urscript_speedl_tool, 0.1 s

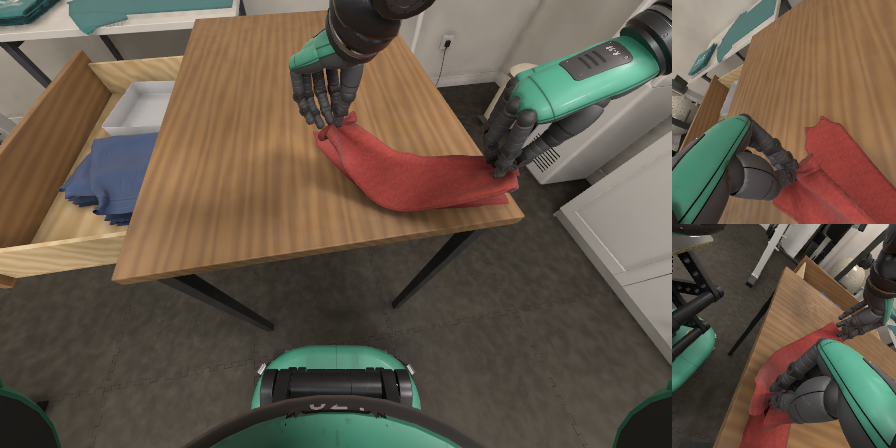R 223 228 226, -1 100 -1, -100 -1 -2, 0, tips 16 40 125, 22 52 126, 3 47 125, -13 47 122, -28 49 109. L -1 231 334, 0 100 0, 57 0 -82, 0, tips 16 -41 124, 23 -51 126, 8 -50 126, -13 -47 122, -28 -49 109. Base. Head 0 46. Camera 1186, 0 86 51, 100 0 0

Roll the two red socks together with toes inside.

speedl(in_tool([-0.034, -0.011, 0.053, 0.00, 0.00, 0.00]), a=5) # right
rq_move(254) # right
set_thumb([0.000, 0.000, 0.000]) # right
set_index([0.000, 0.000, 0.000]) # right
set_middle([0.000, 0.000, 0.000]) # right
set_ring([0.000, 0.000, 0.000]) # right
set_little([0.000, 0.000, 0.000]) # right
speedl(in_tool([0.043, -0.014, 0.056, 0.00, 0.00, 0.00]), a=5) # left
rq_move(255) # left
set_thumb([0.000, 0.000, 0.000]) # left
set_index([0.000, 0.000, 0.000]) # left
set_middle([0.000, 0.000, 0.000]) # left
set_ring([0.000, 0.000, 0.000]) # left
set_little([0.000, 0.000, 0.000]) # left
set_base([0.000, 0.000, 0.00])
set_head([0.00, 0.00])
